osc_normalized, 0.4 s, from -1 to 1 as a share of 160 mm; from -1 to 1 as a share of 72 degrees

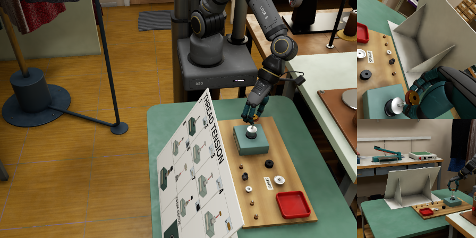R 512 69 126, -1 0 -100, 56 -83 -1, 24, tips 12 21 104, 20 57 105, 6 58 105. Base. Camera 1277 -230 840, -74 7 -67, 11 99 -2

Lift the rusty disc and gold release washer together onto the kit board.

[0.345, -0.187, -0.136, 0.000, 0.000, 0.000, 0.78, 0.004, 0.015, -0.002, -0.002, -0.009, -0.001, 0.000, -0.010, -0.001, 0.000, 0.000, 0.000]
